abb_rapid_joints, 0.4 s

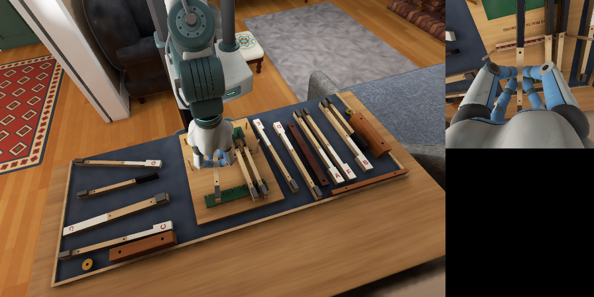R joints 7 -3 -10 142 1 48 -38, 450 -39 129, 0 -1 -100, 83 55 0, 16, tips 0 -17 157, 18 0 157, 0 18 157, -17 0 157. Torso joints 541. Base. Camera 751 -75 621, -55 11 -83, 29 96 -6
MoveAbsJ [7.0,-2.7,-10.0,142.3,0.5,47.6,-38.1], vmax, fine, tool0;
g_MoveTo 15.7;
Set_thumb [0.0,-16.9,156.8];
Set_index [18.1,0.0,157.0];
Set_middle [0.0,17.9,156.8];
Set_ring [-17.3,0.0,156.6];
Set_torso [540.6];
Set_base [0.0,0.0,0.0];

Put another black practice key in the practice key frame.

MoveAbsJ [3.6,-6.1,-4.4,144.1,-0.1,40.5,-41.3], vmax, fine, tool0;
g_MoveTo 0.9;
Set_thumb [0.0,2.3,145.9];
Set_index [-10.3,0.0,139.1];
Set_middle [0.0,-10.0,139.2];
Set_ring [9.9,0.0,139.1];
